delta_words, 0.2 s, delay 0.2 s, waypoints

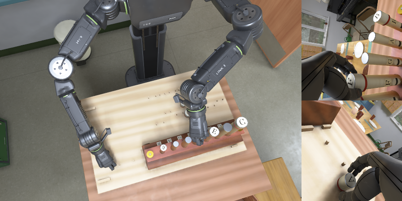R -198 1097 89, 0 100 0, 51 0 -86, 41, tips 13 13 104, 20 66 105, 5 66 105, -8 34 56, -18 33 50. L 183 847 160, 47 87 -12, 23 1 97, 26, tips 10 -19 104, 20 -57 105, 5 -58 105, -9 -36 47, -18 -36 42. Base. Camera 1133, -1 94 33, 100 1 0

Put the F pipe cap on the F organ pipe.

R near 1 tipaway 0 open 1t500500500i500500500m500501500r500500499l500500499 L right 3 down 18 near 1 tipaway 1 close 15t507465485i498518494m500516494r500500500l500500500 B500500501
